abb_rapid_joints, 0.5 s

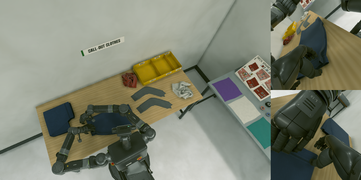R joints 97 -15 -87 52 100 -62 -27, 496 239 47, 0 -8 -100, 0 100 -8, 46, tips 15 17 124, 21 77 125, 4 78 125, -12 78 122, -27 80 109. L joints 95 76 -89 117 122 -63 -59, 380 240 46, -1 -7 -100, 0 100 -7, 46, tips 15 -16 124, 21 -78 125, 4 -78 125, -12 -79 122, -27 -80 109. Torso joints 186. Base. Camera -162 100 1736, 40 -25 -88, -46 -89 4
T_ROB_R: MoveAbsJ [96.6,-14.6,-86.8,51.5,99.9,-61.8,-27.2], vmax, fine, tool0;
T_ROB_R: g_MoveTo 45.9;
T_ROB_R: Set_thumb [15.1,16.7,124.5];
T_ROB_R: Set_index [20.8,77.4,125.2];
T_ROB_R: Set_middle [4.2,77.6,125.2];
T_ROB_R: Set_ring [-12.5,77.7,122.0];
T_ROB_R: Set_little [-27.4,79.8,109.3];
T_ROB_L: MoveAbsJ [94.8,76.3,-89.2,116.9,121.6,-62.8,-58.5], vmax, fine, tool0;
T_ROB_L: g_MoveTo 46.4;
T_ROB_L: Set_thumb [15.0,-16.2,124.5];
T_ROB_L: Set_index [20.8,-77.5,125.5];
T_ROB_L: Set_middle [4.2,-77.5,125.2];
T_ROB_L: Set_ring [-12.2,-78.5,121.7];
T_ROB_L: Set_little [-27.5,-80.2,109.1];
Set_torso [185.7];
Set_base [0.0,0.0,0.0];

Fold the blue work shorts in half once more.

T_ROB_R: MoveAbsJ [95.8,-14.5,-87.0,51.5,99.4,-61.3,-27.5], vmax, fine, tool0;
T_ROB_R: g_MoveTo 46.0;
T_ROB_R: Set_thumb [15.2,16.5,124.5];
T_ROB_R: Set_index [20.8,77.6,125.2];
T_ROB_R: Set_ring [-12.5,78.1,122.0];
T_ROB_R: Set_little [-27.4,80.0,109.3];
T_ROB_L: MoveAbsJ [93.8,75.3,-89.5,115.6,121.2,-62.1,-59.3], vmax, fine, tool0;
T_ROB_L: g_MoveTo 46.6;
T_ROB_L: Set_thumb [15.2,-16.0,124.5];
T_ROB_L: Set_index [20.8,-77.7,125.5];
T_ROB_L: Set_middle [4.1,-77.4,125.2];
T_ROB_L: Set_ring [-12.2,-78.3,121.7];
T_ROB_L: Set_little [-27.4,-80.9,109.1];
